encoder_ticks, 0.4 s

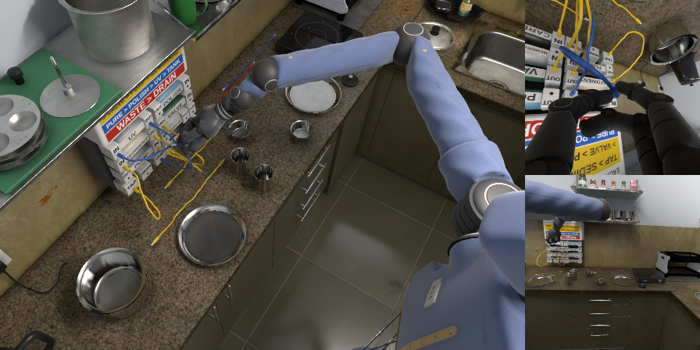R joints 92 68 -94 106 -38 -10 19, 919 -385 380, 69 33 -64, -31 94 15, 0, tips 0 -10 170, 15 13 178, -15 -25 119. Torso joints 860. Base. Camera 414 370 1502, 17 -53 -83, -95 -30 0
3098,2819,978,3251,1610,1939,2268,0,0,-10,170,15,13,178,-15,-25,119,860,0,0,2048

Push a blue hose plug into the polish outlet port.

3034,2855,1009,3205,1711,2043,2501,0,0,-2,166,15,-4,170,-15,-25,119,860,0,0,2048
